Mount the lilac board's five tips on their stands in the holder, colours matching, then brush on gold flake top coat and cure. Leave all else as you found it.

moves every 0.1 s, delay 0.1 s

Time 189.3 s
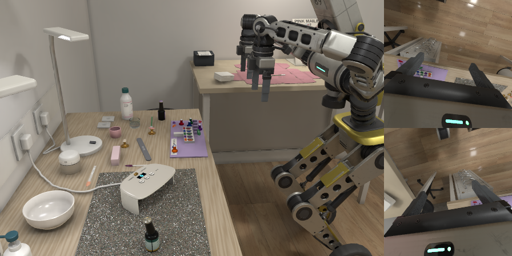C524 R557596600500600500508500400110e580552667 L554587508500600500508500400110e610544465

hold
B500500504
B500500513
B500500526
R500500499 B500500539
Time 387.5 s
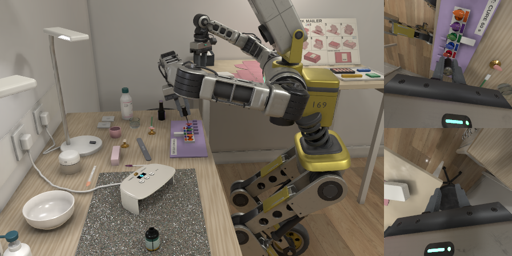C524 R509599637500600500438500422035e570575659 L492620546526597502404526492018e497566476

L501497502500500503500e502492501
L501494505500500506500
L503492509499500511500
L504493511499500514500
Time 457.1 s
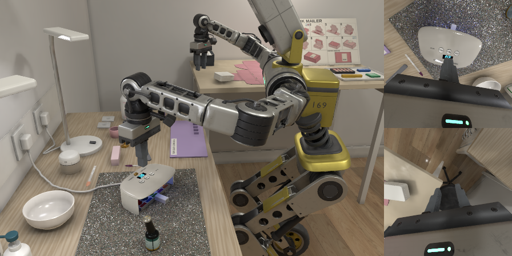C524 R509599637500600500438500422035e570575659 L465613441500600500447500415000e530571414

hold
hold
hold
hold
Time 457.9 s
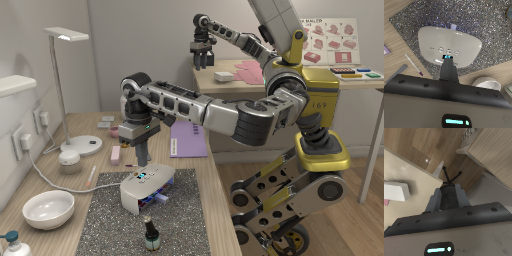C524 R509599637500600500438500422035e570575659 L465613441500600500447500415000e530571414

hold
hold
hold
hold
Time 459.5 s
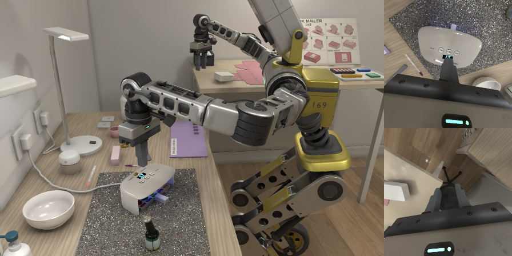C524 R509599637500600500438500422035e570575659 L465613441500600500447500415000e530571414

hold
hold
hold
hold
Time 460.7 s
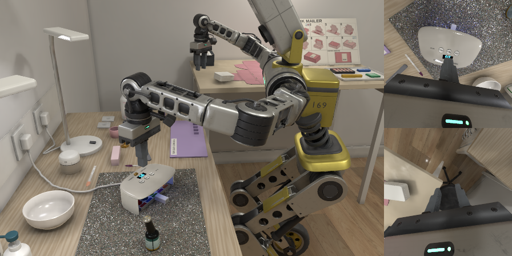C524 R509599637500600500438500422035e570575659 L465613441500600500447500415000e530571414

hold
hold
hold
hold
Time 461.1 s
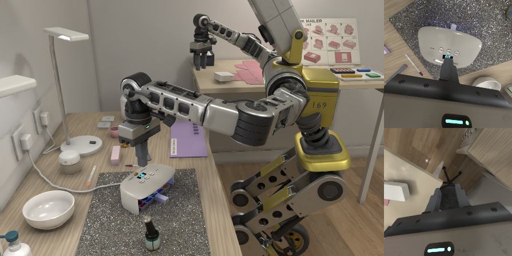C524 R509599637500600500438500422035e570575659 L465613441500600500447500415000e530571414

hold
hold
hold
hold
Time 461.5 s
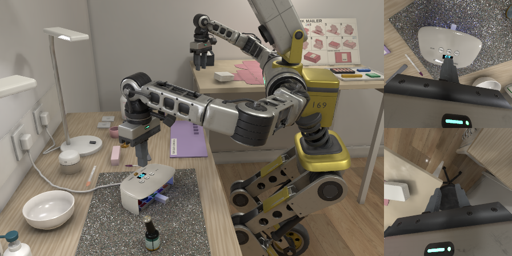C524 R509599637500600500438500422035e570575659 L465613441500600500447500415000e530571414

hold
hold
hold
hold
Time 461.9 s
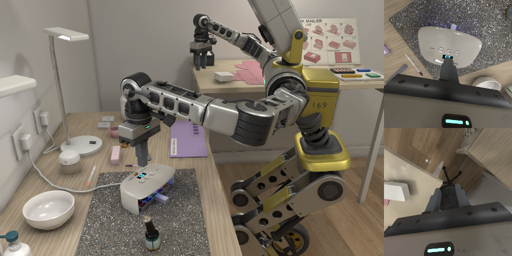C524 R509599637500600500438500422035e570575659 L465613441500600500447500415000e530571414

hold
hold
hold
hold
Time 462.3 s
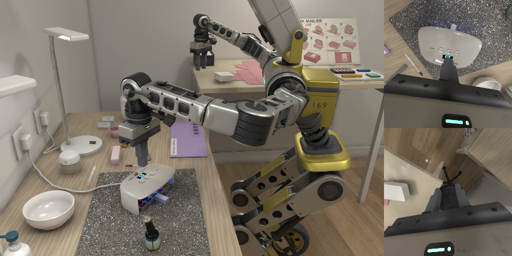C524 R509599637500600500438500422035e570575659 L465613441500600500447500415000e530571414

hold
hold
hold
hold
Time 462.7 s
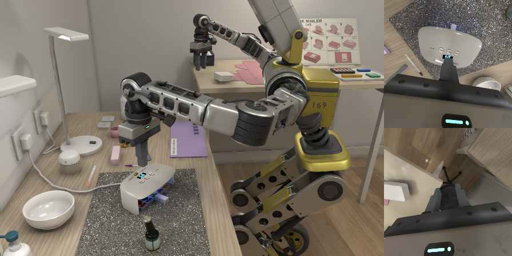C524 R509599637500600500438500422035e570575659 L465613441500600500447500415000e530571414

hold
hold
hold
hold
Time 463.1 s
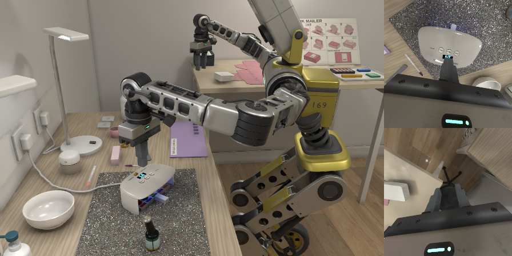C524 R509599637500600500438500422035e570575659 L465613441500600500447500415000e530571414

hold
hold
hold
hold
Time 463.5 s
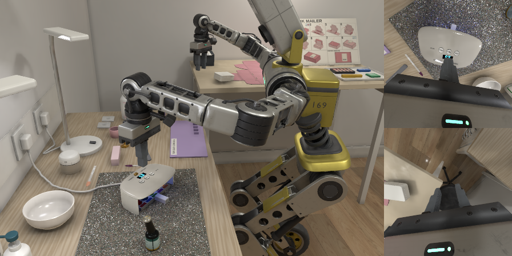C524 R509599637500600500438500422035e570575659 L465613441500600500447500415000e530571414

hold
hold
hold
hold
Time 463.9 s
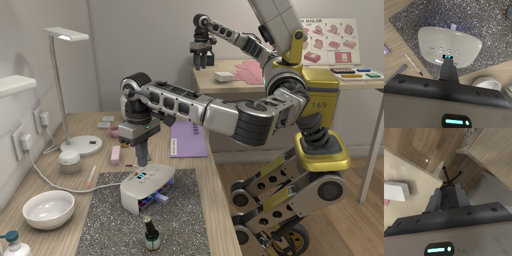C524 R509599637500600500438500422035e570575659 L465613441500600500447500415000e530571414

hold
hold
hold
hold
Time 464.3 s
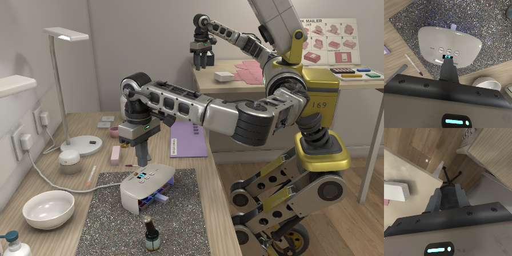C524 R509599637500600500438500422035e570575659 L465613441500600500447500415000e530571414

hold
hold
hold
hold
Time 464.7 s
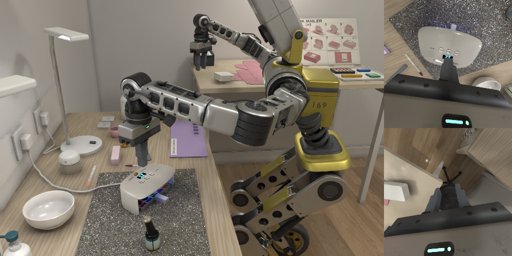C524 R509599637500600500438500422035e570575659 L465613441500600500447500415000e530571414

hold
hold
hold
hold
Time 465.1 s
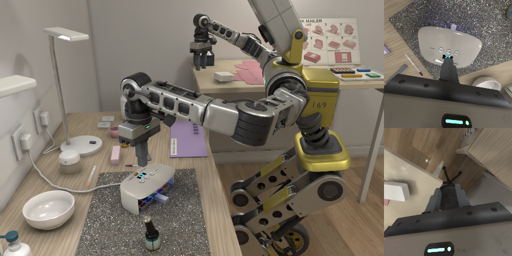C524 R509599637500600500438500422035e570575659 L465613441500600500447500415000e530571414

hold
hold
hold
hold
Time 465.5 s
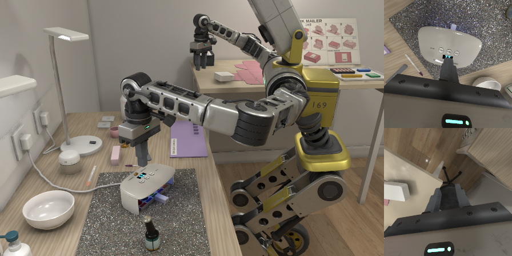C524 R509599637500600500438500422035e570575659 L465613441500600500447500415000e530571414

hold
hold
hold
hold
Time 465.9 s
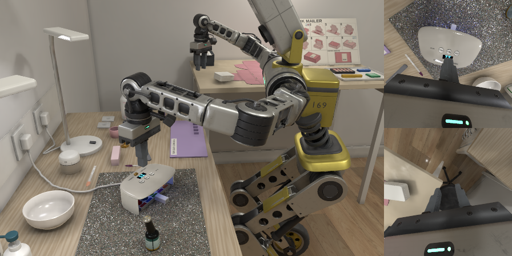C524 R509599637500600500438500422035e570575659 L465613441500600500447500415000e530571414

hold
hold
hold
hold
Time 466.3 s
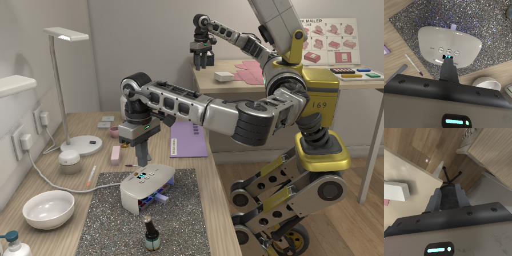C524 R509599637500600500438500422035e570575659 L465613441500600500447500415000e530571414

hold
hold
hold
hold
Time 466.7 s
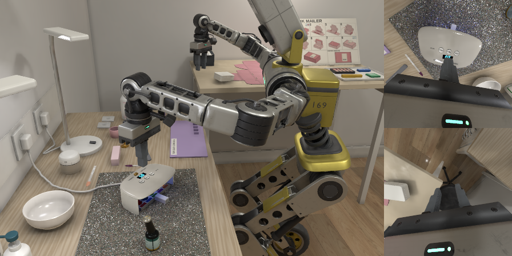C524 R509599637500600500438500422035e570575659 L465613441500600500447500415000e530571414

hold
hold
hold
hold
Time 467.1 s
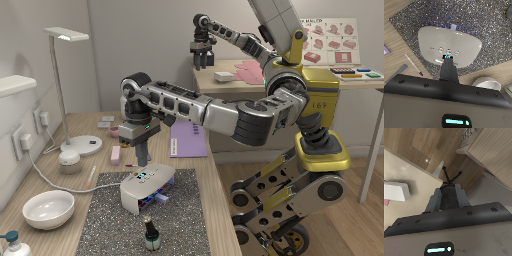C524 R509599637500600500438500422035e570575659 L465613441500600500447500415000e530571414

hold
hold
hold
hold
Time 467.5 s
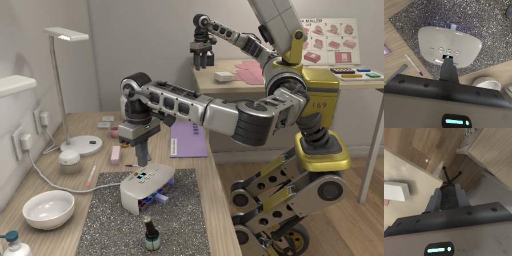C524 R509599637500600500438500422035e570575659 L465613441500600500447500415000e530571414

hold
hold
hold
hold
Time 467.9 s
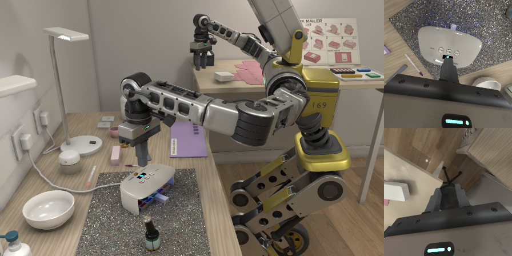C524 R509599637500600500438500422035e570575659 L465613441500600500447500415000e530571414

hold
hold
hold
hold
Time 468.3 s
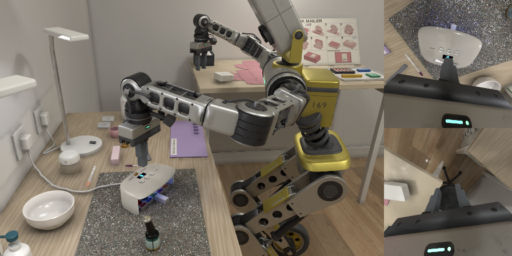C524 R509599637500600500438500422035e570575659 L465613441500600500447500415000e530571414

hold
hold
hold
hold
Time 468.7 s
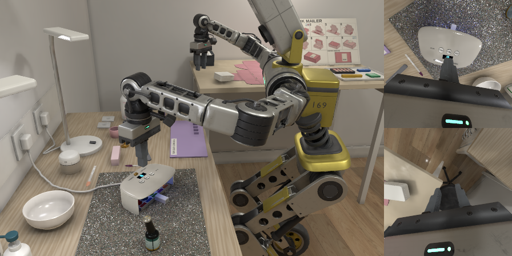C524 R509599637500600500438500422035e570575659 L465613441500600500447500415000e530571414

hold
hold
hold
hold
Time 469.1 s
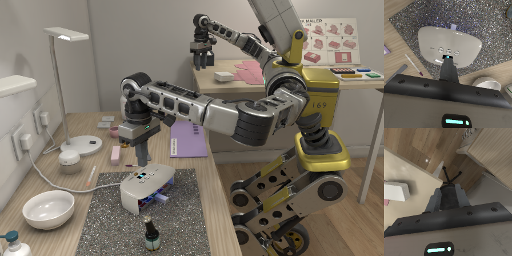C524 R509599637500600500438500422035e570575659 L465613441500600500447500415000e530571414

hold
hold
hold
hold
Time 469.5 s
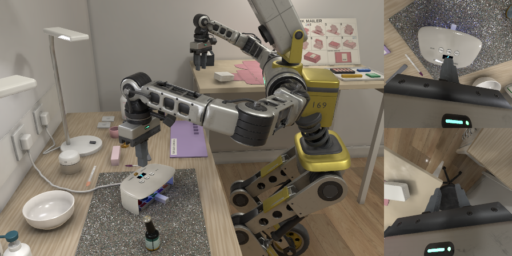C524 R509599637500600500438500422035e570575659 L465613441500600500447500415000e530571414

hold
hold
hold
hold
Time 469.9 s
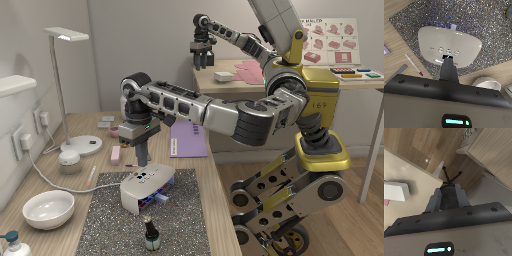C524 R509599637500600500438500422035e570575659 L465613441500600500447500415000e530571414

hold
hold
hold
hold
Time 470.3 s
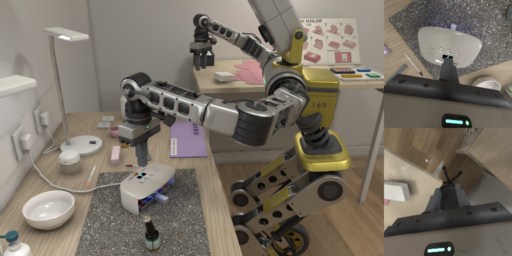C524 R509599637500600500438500422035e570575659 L465613441500600500447500415000e530571414

hold
hold
hold
hold
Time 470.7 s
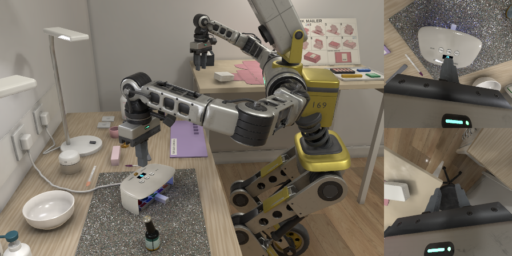C524 R509599637500600500438500422035e570575659 L465613441500600500447500415000e530571414

hold
hold
hold
hold
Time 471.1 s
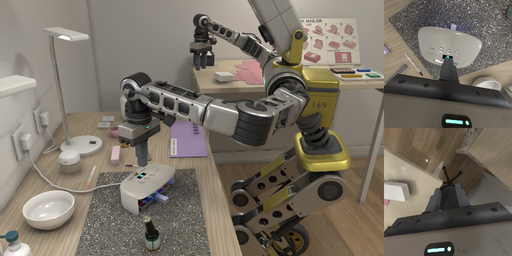C524 R509599637500600500438500422035e570575659 L465613441500600500447500415000e530571414

hold
hold
hold
hold
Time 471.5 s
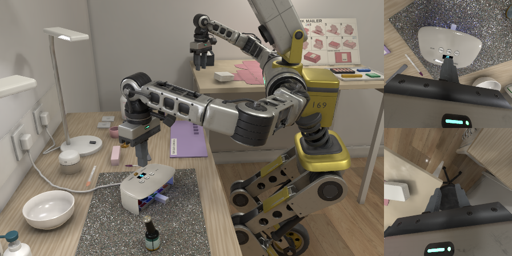C524 R509599637500600500438500422035e570575659 L465613441500600500447500415000e530571414

hold
hold
hold
hold
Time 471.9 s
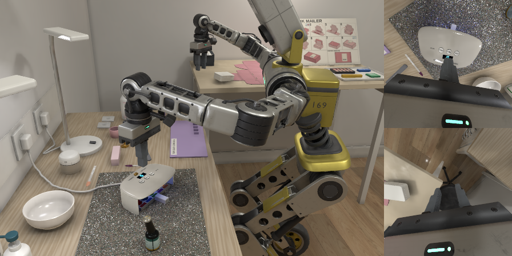C524 R509599637500600500438500422035e570575659 L465613441500600500447500415000e530571414

hold
hold
hold
hold
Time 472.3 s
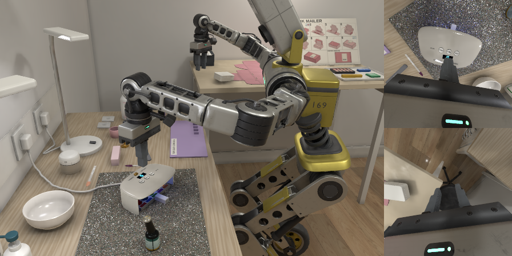C524 R509599637500600500438500422035e570575659 L465613441500600500447500415000e530571414

hold
hold
hold
hold
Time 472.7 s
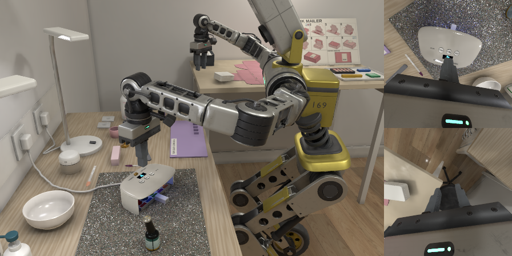C524 R509599637500600500438500422035e570575659 L465613441500600500447500415000e530571414

hold
hold
hold
hold
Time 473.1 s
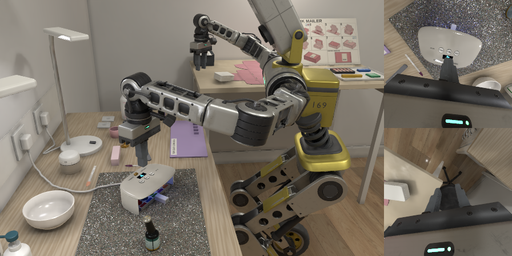C524 R509599637500600500438500422035e570575659 L465613441500600500447500415000e530571414

hold
hold
hold
hold
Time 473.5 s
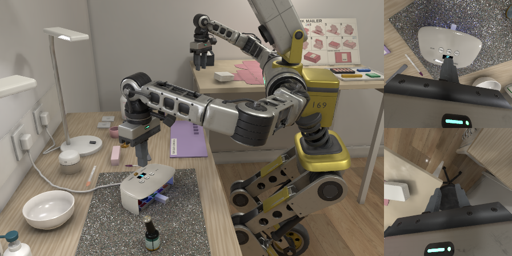C524 R509599637500600500438500422035e570575659 L465613441500600500447500415000e530571414

hold
hold
hold
hold
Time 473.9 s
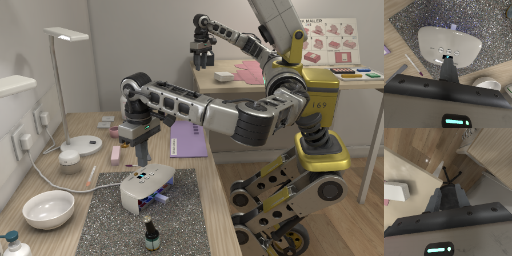C524 R509599637500600500438500422035e570575659 L465613441500600500447500415000e530571414

hold
hold
hold
hold
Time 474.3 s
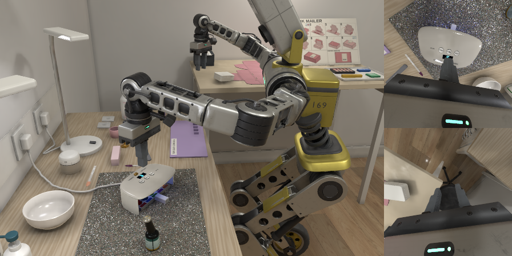C524 R509599637500600500438500422035e570575659 L465613441500600500447500415000e530571414

hold
hold
hold
hold
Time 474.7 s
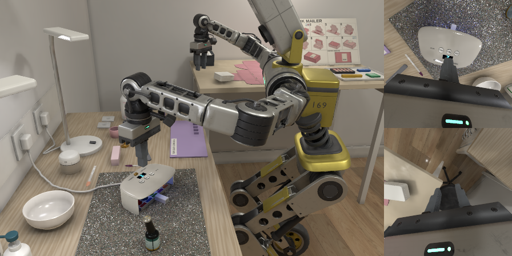C524 R509599637500600500438500422035e570575659 L465613441500600500447500415000e530571414

hold
hold
hold
hold
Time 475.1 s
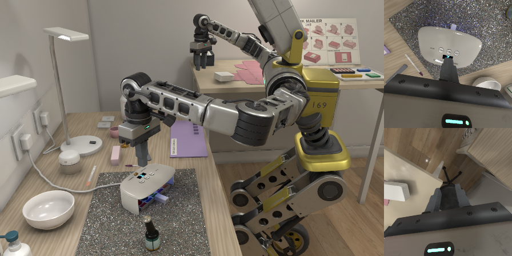C524 R509599637500600500438500422035e570575659 L465613441500600500447500415000e530571414

hold
hold
hold
hold
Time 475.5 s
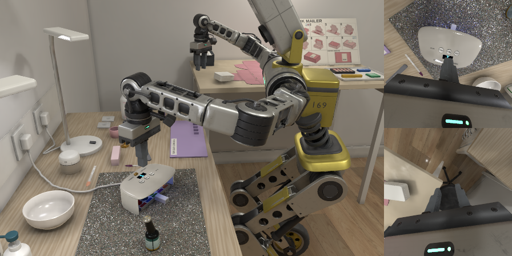C524 R509599637500600500438500422035e570575659 L465613441500600500447500415000e530571414

hold
hold
hold
hold
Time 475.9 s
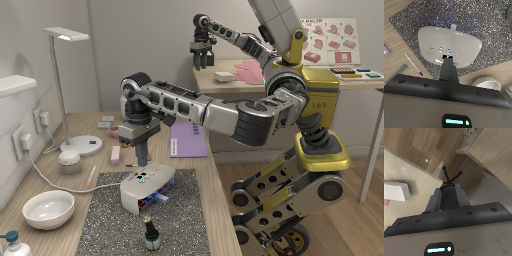C524 R509599637500600500438500422035e570575659 L465613441500600500447500415000e530571414

hold
hold
hold
hold
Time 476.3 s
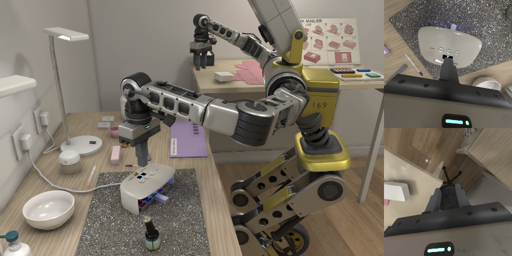C524 R509599637500600500438500422035e570575659 L465613441500600500447500415000e530571414

hold
hold
hold
hold
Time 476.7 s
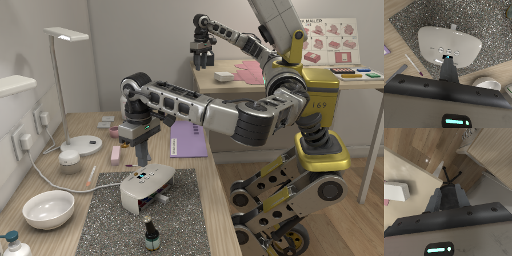C524 R509599637500600500438500422035e570575659 L465613441500600500447500415000e530571414

L504500497502500504537
L511500493504500508500
L519500487508500514500
L526501484511500518500
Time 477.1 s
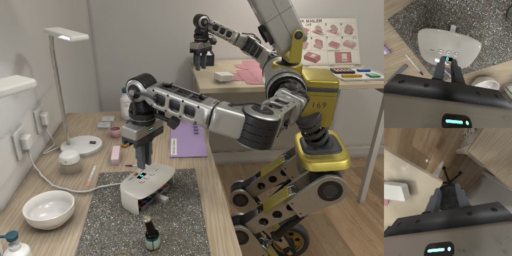C524 R509599637500600500438500422035e570575659 L469614438489599507447500415037e541575408

L530501482513500521500
L529504483513501521500
L523516486510500516500e560527497
L516528491507500510500e543522502
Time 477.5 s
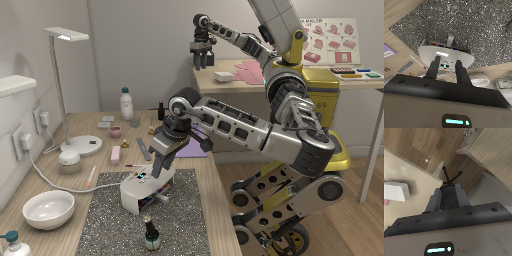C524 R509599637500600500438500422035e570576659 L481617431461589524447499415037e570587402

L507527496503500505500e522514503
L502519498e510504501
L500510499500500500500e503499500
Le501501500
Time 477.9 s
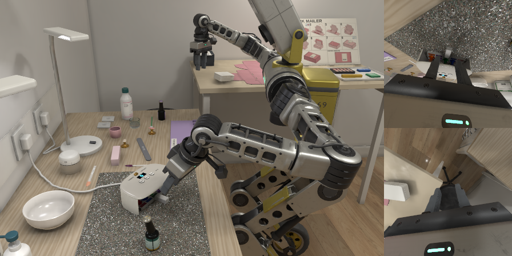C524 R509599637500600500438500422035e570576659 L483625430457587526447499415037e576590403

hold
hold
hold
hold
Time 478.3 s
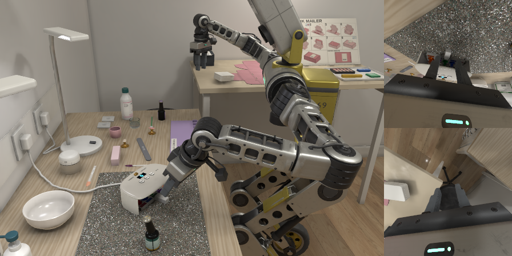C524 R509599637500600500438500422035e570575659 L483625430457587526447500415037e576591403

hold
L497506502
L494512504
L492517506
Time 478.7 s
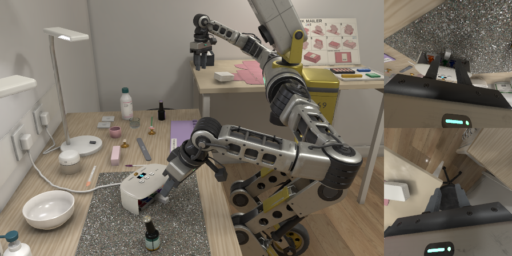C524 R509599637500600500438500422035e570575659 L482627431458587526447500415037e575590403

L491518506
L492517505
L494512503
L497506501
